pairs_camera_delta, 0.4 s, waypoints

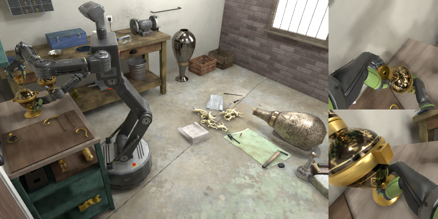R -962 -1 1644, -49 80 -34, -83 -31 45, 34, tips 16 20 124, 25 68 125, 8 69 124, -10 43 56, -22 42 51. L -963 -209 1496, 1 82 57, 95 -18 24, 47, tips 16 -17 124, 21 -78 125, 4 -79 125, -12 -73 121, -28 -75 109. Base. Camera 1785, 0 -82 -58

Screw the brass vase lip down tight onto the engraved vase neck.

R: position x=+0 y=+3 z=+4 rotation rx=+1.1 ry=+0.2 rz=-0.6 grip=-14 thumb thumb_x=+3 thumb_y=+43 thumb_z=-18 index index_x=-4 index_y=-22 index_z=-7 middle middle_x=-2 middle_y=-21 middle_z=-10 ring ring_x=+0 ring_y=+0 ring_z=+0 little little_x=+0 little_y=+0 little_z=+0 | L: position x=+2 y=+1 z=-1 rotation rx=+0.4 ry=+25.3 rz=+17.8 grip=-15 thumb thumb_x=+3 thumb_y=-45 thumb_z=-17 index index_x=-1 index_y=+28 index_z=-8 middle middle_x=+1 middle_y=+16 middle_z=-4 ring ring_x=+0 ring_y=+2 ring_z=+0 little little_x=+0 little_y=+2 little_z=+0 | base forward=+0 left=+0 turn_left=+0.0
